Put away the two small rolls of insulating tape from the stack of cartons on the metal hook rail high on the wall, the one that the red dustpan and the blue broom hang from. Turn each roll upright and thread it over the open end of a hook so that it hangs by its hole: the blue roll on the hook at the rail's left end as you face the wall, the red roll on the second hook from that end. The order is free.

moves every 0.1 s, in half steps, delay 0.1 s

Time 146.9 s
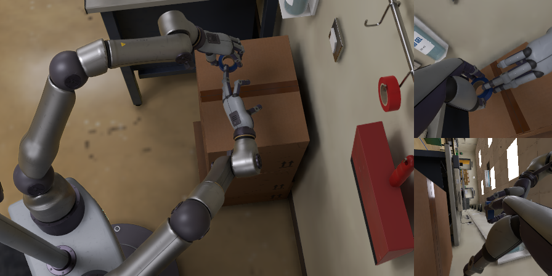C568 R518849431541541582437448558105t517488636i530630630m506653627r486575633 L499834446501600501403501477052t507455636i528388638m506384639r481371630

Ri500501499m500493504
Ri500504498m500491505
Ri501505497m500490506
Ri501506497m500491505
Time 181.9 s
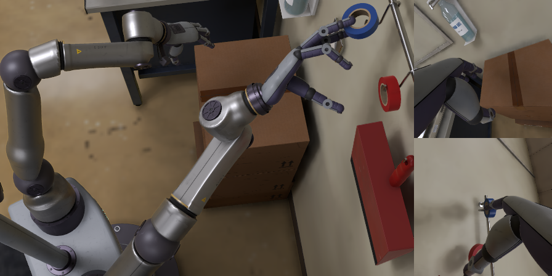C568 R556712370597491478511435575105t517488636i530631630m506652626r486575633 L475817444500600500416500446095t517482637i530371631m506370636r481371630

R503510499
R504508500
R502506501
hold
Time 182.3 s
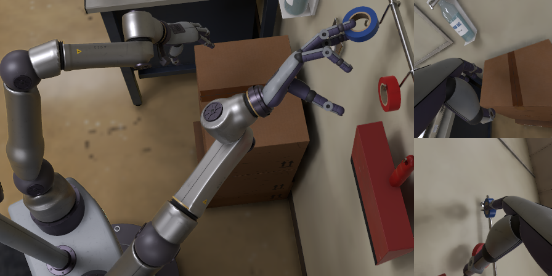C568 R557713370597491478511435575105t517488636i530631630m505652626r486575633 L475817444500600500416500446095t517482637i530371631m505370636r481371630

hold
hold
Ri501508495m500509493
Ri501506496m500514487
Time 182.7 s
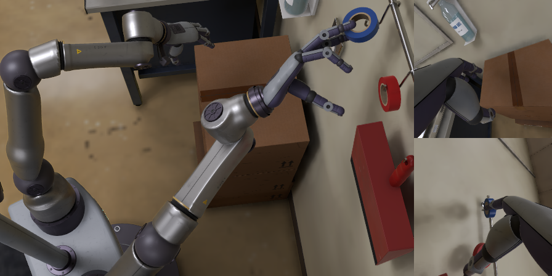C568 R557714370597492478511435575105t517488636i530631630m506653626r486575633 L475817444500600500416500446095t517482637i530371631m506370636r481371630

Ri500502499m500514487
Ri499495503m500513486
Ri499494504m500505495
hold
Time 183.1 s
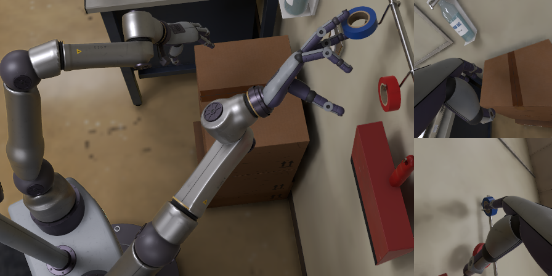C568 R557714370597492478511435575105t517487635i530632630m505671609r486575633 L475817444500600500416500446095t517482637i530371631m506370636r481371630

Rm500498503
Rm500498503
hold
hold
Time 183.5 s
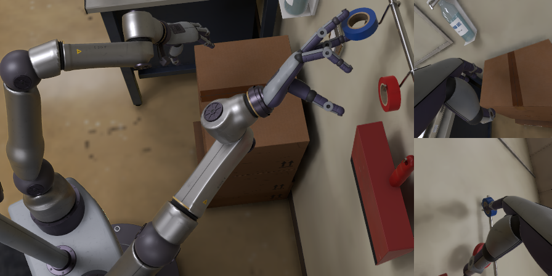C568 R557714370597492478511435575105t517488636i530630631m506669612r486575633 L475817444500600500416500446095t517482637i530371631m505370636r481371630

R502504501
R504510500
R507514500499500502500
R507516500
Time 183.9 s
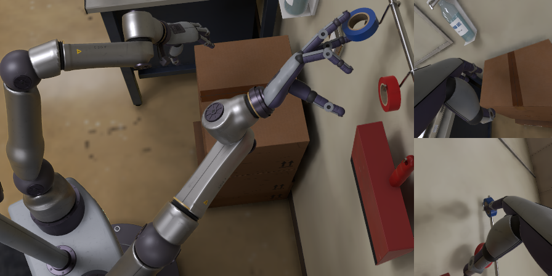C568 R558716370597492478512436576105t517488636i530630631m505669612r486575633 L475817444500600500416500446095t517482637i530371631m506370636r481371630

R506518499499502502500
R505518496
R505520491501502503500
R506522487501502503500
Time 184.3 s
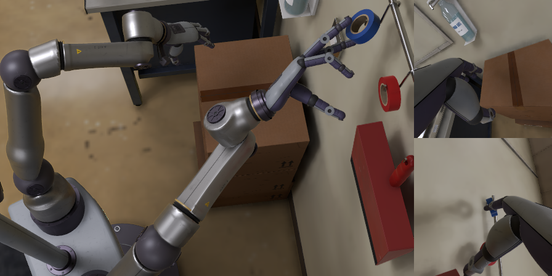C568 R559720369597493477513436575105t517488636i530630631m506669612r486575633 L475817444500600500416500446095t517482637i530371631m505370636r481371630

R506522487499502502500
R506522490499502502500
R507522493501504503500
R507524497500504504500
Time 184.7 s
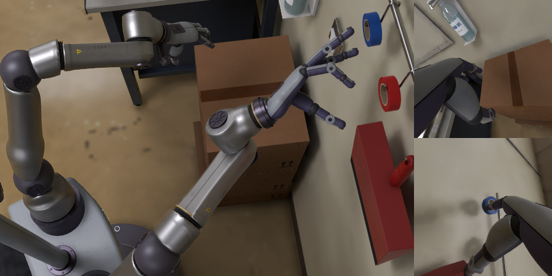C568 R560724367597494476515436576105t517488636i530630631m506669612r486575633 L475817444500600500416500446095t517482637i530371631m505370636r481371630

R502520497499500502500
R491516495499496497500
R471516494
R452518494
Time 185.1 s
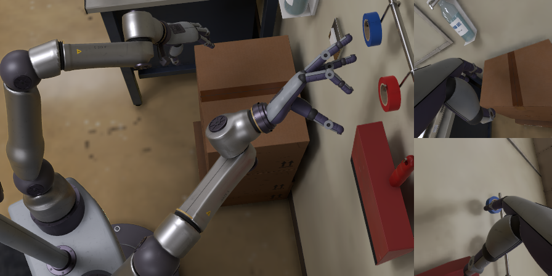C568 R559728366597494476515436576105t517488636i530630631m505669612r486575633 L475817444500600500416500446095t517482637i530371631m506370636r481371630

R437518492
R434518490
R444514491
R461510495
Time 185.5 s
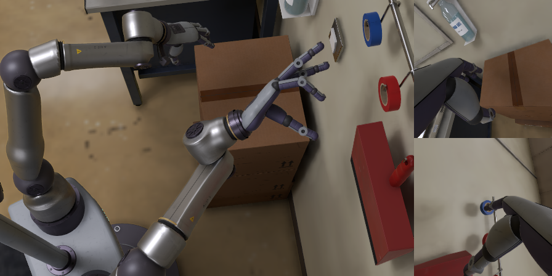C568 R546732364597494477514436576105t517488636i530630631m506669612r486575633 L475817444500600500416500446095t517482637i530371631m505370636r481371630

R478506498
hold
hold
hold
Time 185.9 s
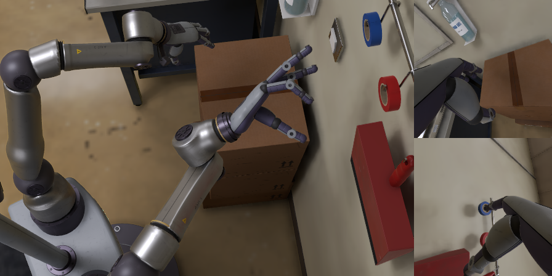C568 R542733363597494476515436576105t517488636i530630630m505669612r486575633 L475817444500600500416500446095t517482637i530371631m505370636r481371630

hold
hold
hold
hold
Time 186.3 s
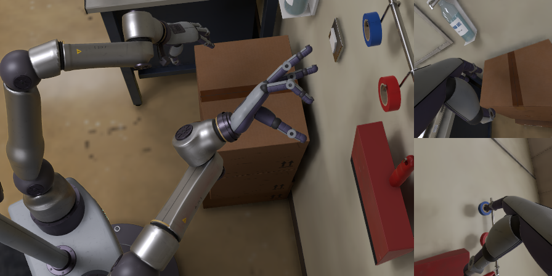C568 R542733363597494476515436576105t517488636i530630630m506669612r486575633 L475817444500600500416500446095t517482637i530371631m506370636r481371630

hold
hold
hold
hold
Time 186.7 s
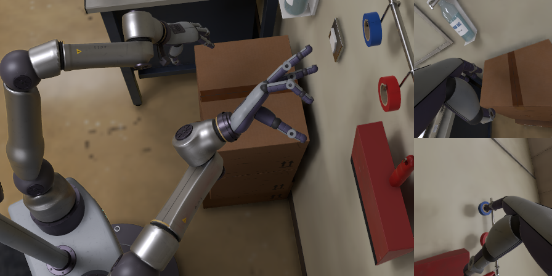C568 R542733363597494476515436576105t517488636i530630630m506669612r486575633 L475817444500600500416500446095t517482637i530371631m505370636r481371630

done
